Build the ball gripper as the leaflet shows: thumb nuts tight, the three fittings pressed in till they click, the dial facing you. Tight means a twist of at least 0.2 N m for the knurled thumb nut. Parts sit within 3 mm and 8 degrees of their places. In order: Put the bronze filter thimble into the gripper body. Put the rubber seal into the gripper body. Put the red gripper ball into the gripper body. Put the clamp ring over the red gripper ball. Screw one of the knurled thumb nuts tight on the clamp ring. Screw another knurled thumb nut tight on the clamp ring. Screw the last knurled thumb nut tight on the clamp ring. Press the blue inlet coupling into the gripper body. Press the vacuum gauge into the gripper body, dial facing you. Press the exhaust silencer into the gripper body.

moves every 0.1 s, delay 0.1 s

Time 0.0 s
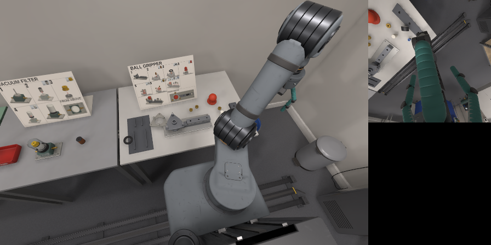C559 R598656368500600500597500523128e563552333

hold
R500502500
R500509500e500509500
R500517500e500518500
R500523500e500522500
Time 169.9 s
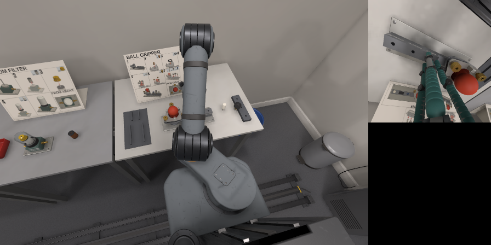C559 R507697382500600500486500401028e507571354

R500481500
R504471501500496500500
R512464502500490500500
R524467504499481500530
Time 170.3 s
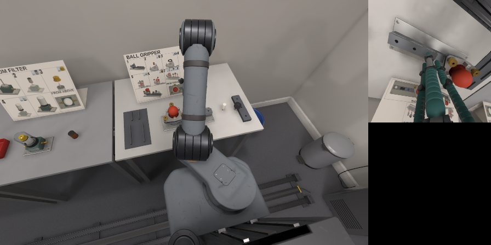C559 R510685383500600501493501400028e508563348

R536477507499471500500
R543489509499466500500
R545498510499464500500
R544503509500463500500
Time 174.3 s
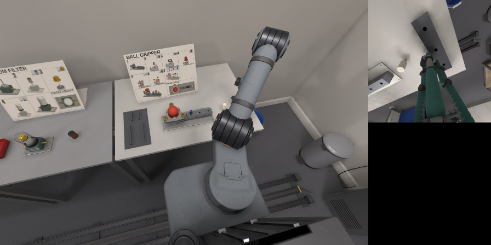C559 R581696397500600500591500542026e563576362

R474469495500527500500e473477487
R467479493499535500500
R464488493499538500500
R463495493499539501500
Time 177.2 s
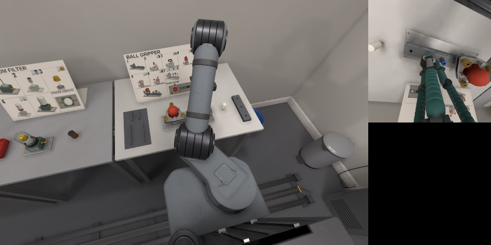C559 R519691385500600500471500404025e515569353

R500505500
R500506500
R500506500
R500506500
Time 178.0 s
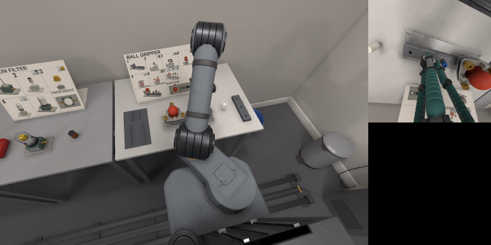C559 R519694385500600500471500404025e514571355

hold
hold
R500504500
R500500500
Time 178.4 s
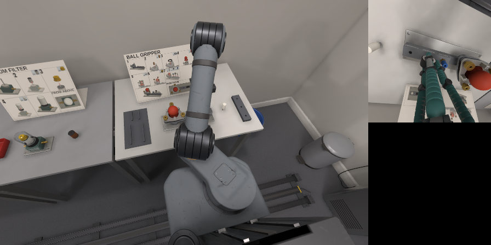C559 R519694386500600500471500404025e514571355

R500499500
hold
hold
R500499500500500500513
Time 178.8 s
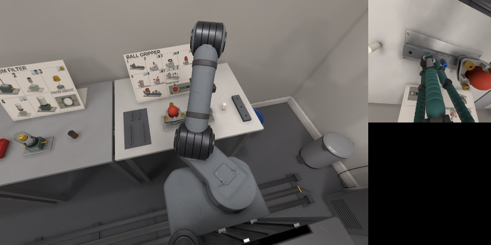C559 R519694385500600500471500404025e514570354

hold
hold
hold
hold
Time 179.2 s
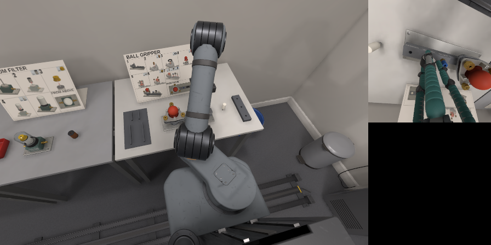C559 R519694385500600500471500404039e514570354

hold
R501495500
R501485500
R505477502500499500500
R512472504500498500500
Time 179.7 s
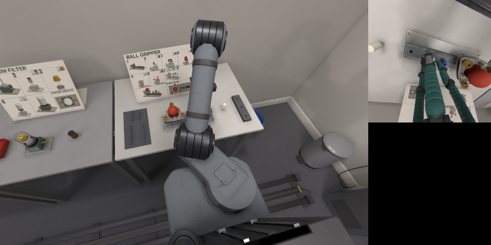C559 R520688385500600500471501404039e515567351

R523474507500496500506
R535481511499494500500
R542490514499492500500
R545499515500492500500
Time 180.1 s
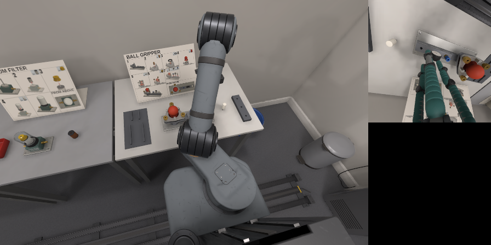C559 R531679389500600500478500402045e523563351

R545506514500492500500
R545511513500492500500
R541515513500492500500
R535519511500494500500
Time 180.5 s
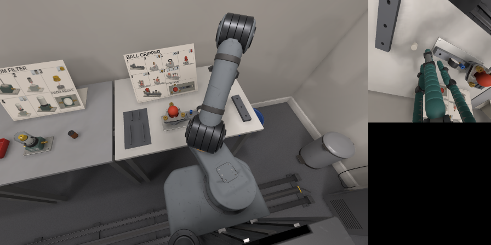C559 R551682395500600500490500400045e538569357

R524520508501496500500
R513519504501497499500
R504513501
R501506501
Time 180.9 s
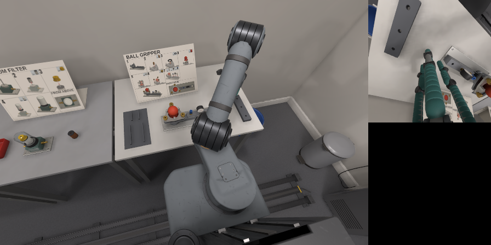C559 R559691398500600499497499400045e543575361

hold
hold
hold
R499507501
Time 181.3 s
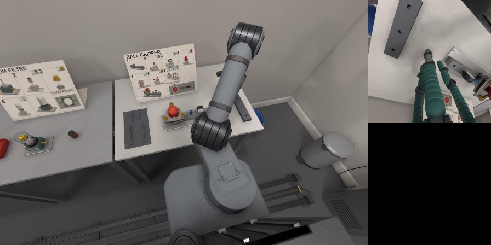C559 R560692398500600500496500400045e543575361

R499515502
R499519502
R499519501
R499518500
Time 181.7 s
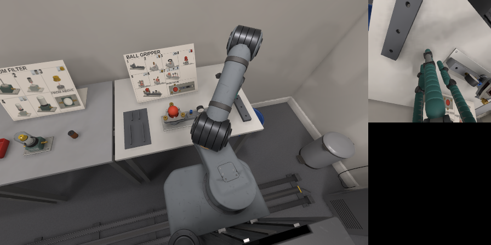C559 R559699398500600500496500400045e544581364

R500515500
R500508500
hold
R500500500
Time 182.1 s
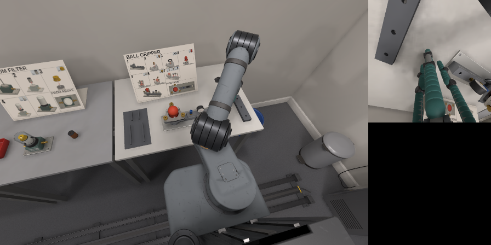C559 R559703399500600500496500400045e545583365

R500500500500500500460
R500500500500500501460
R500500500500500500460
R501500500500500500460
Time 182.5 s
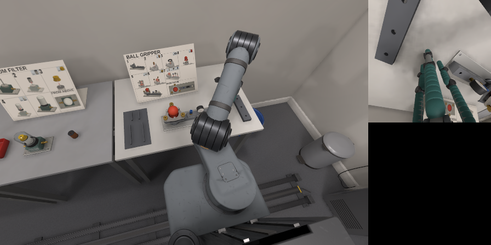C559 R559703399500600500496500400034e545584365

R500500500
hold
hold
hold
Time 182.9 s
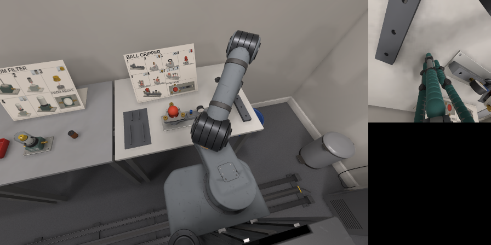C559 R559703399500600500497500400021e545584365

hold
hold
R500499499
R497491498500499500500
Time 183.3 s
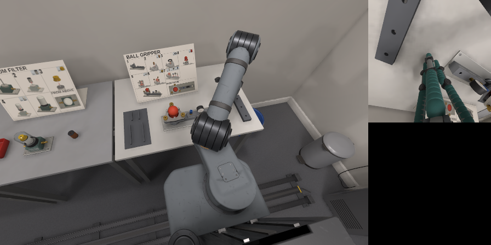C559 R559703399500600500497500400020e545583365

R492482497500497500500
R482477493500492500500
R472475489500487500500
R465477487500485500500
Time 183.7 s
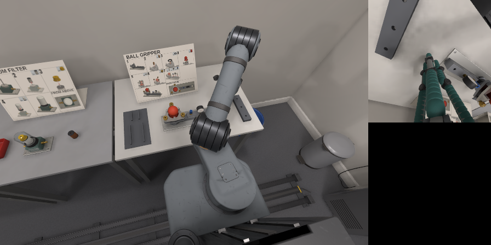C559 R554695396500600501505501400020e539574360

R463481486499484500500
R465487486499484500500
R469492487499486500500
R479500491499491500500
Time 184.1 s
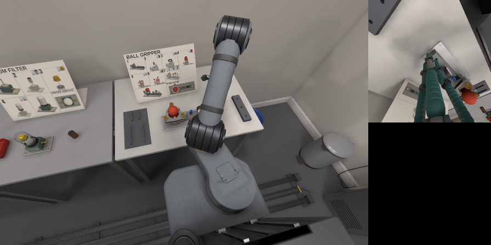C559 R539688390501600501529501404020e528567355

R489507495499495501500
R496507499
hold
hold
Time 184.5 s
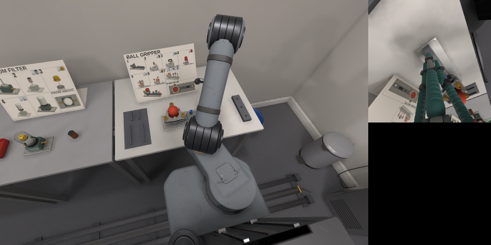C559 R534690388500600500535500406020e526568356

hold
R500501500
R500504500
R500506500
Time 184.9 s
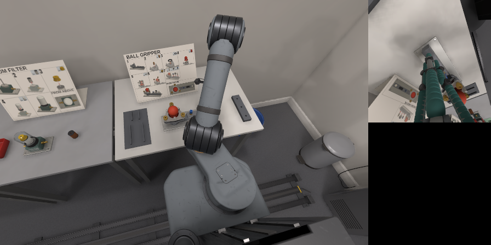C559 R534690388500600500535500406020e526568356

R500506501
R500504501
hold
R500500500
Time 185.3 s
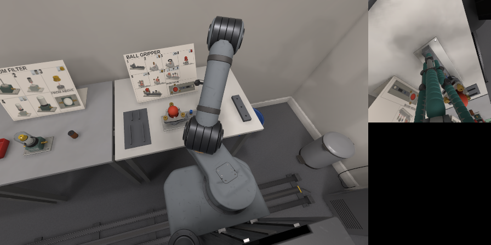C559 R534692388500600500535500406020e527569357

hold
hold
R500503500
R500505500
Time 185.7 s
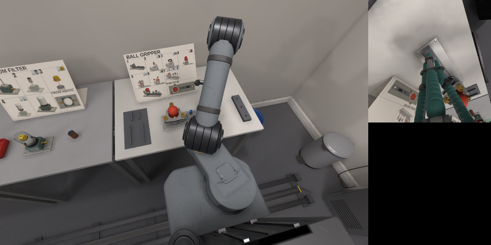C559 R534692388500600500535500406020e527570357

R500507500
R500507500
R500506500
R500507500
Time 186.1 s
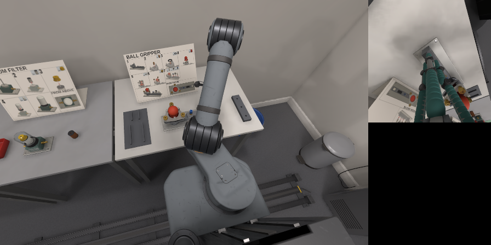C559 R534694389500600500535500406020e527571359

R500509500
R500510500
hold
hold
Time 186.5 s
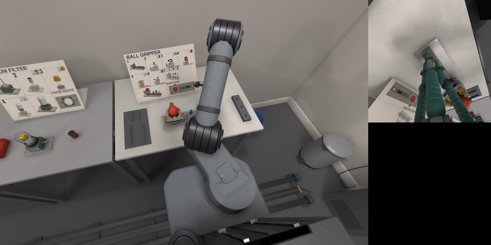C559 R534695389500600501535501406020e527572360

R500504500
R500500500
R500499500
hold
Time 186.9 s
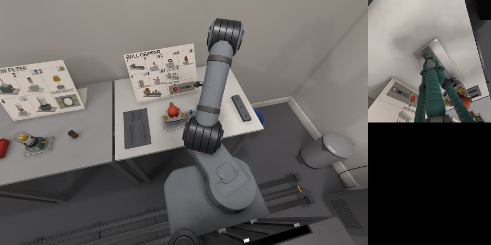C559 R534695388500600500535500406020e527571358

hold
R500499500500500500513
hold
hold
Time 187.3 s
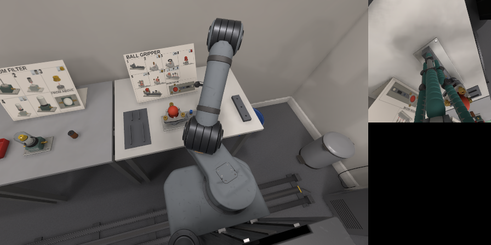C559 R534695388500600500535500406022e527571358

hold
hold
hold
R500494500
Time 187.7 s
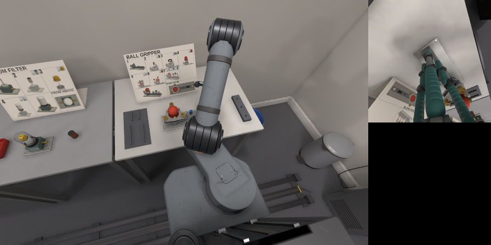C559 R534694388500600500535500406033e527571358

R500483500
R501473500
R502467500
R510465499499500500540
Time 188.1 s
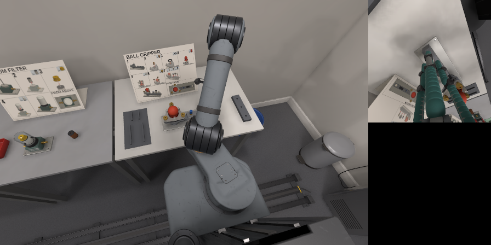C559 R534686389500600501535501406033e526564353

R523467498499500500540
R534469498500500500540
R540472497500500500540
R541475497499500500500
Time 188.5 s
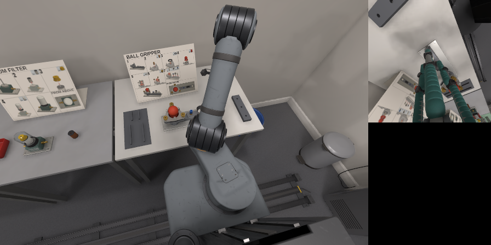C559 R547670388500600501535501406056e532557346

R540476497
R535480498
R527485498
R516491499
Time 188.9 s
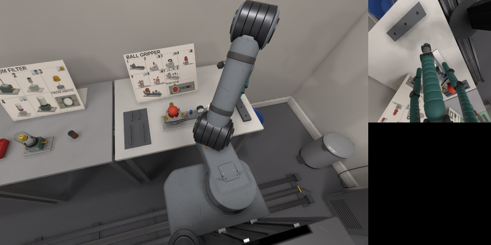C559 R562661386500600500535500406080e540555343

R506496500
hold
hold
hold
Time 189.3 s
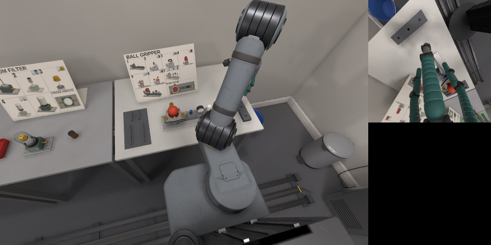C559 R564660386500600500535500406080e541555342

hold
hold
hold
hold
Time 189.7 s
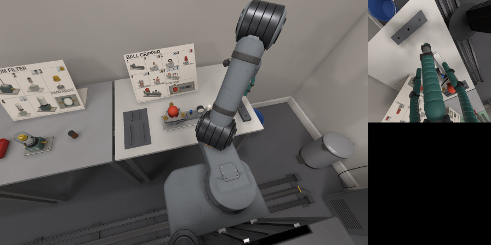C559 R564660386500600500535500406080e541555342

hold
hold
hold
hold
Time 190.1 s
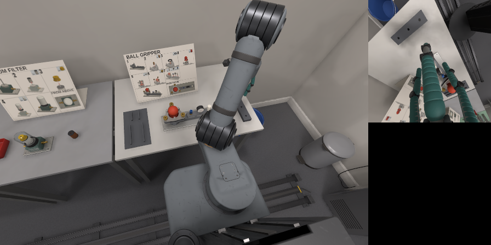C559 R564660386500600500535500406080e541555342

done
